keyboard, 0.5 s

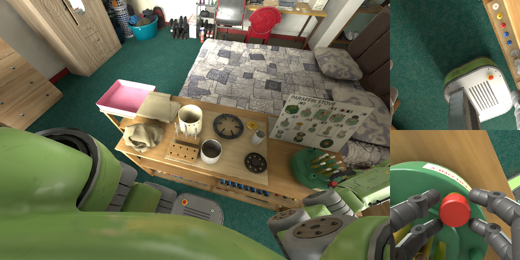R 688 686 112, 0 100 0, -69 0 -72, 29, tips 18 -22 146, 18 22 146, -18 23 147, -18 -22 147. L -496 731 117, 0 100 0, 70 0 71, 126, tips 18 74 147, 18 -74 147, -18 -74 147, -18 74 147. Base. Camera 790, 0 85 53, 100 0 0

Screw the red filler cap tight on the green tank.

R> f1 w1 x1 thumb 0 1 0 index 0 -1 0 middle 0 -2 0 ring 0 2 0
